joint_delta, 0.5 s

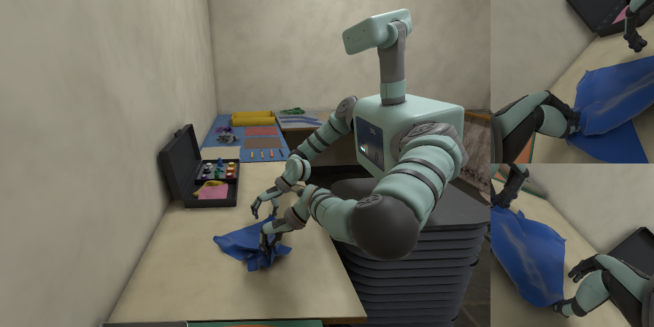R joints 47 26 -58 119 40 -112 109, 450 -6 26, 13 8 -99, 99 8 14, 44, tips 13 11 105, 17 68 105, 3 68 105. L joints 75 67 -92 135 43 -90 131, 449 178 38, 13 0 -99, -99 0 -13, 0, tips 11 -37 104, 18 -42 105, 3 -42 107. Torso joints 186. Base. Camera 491 771 548, 2 -93 -38, -100 -1 -4

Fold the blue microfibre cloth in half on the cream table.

R511550526532578499471500t500500500i500500500m500500500 L500500500500499501500500t508463474i496528482m503519488 B500500500
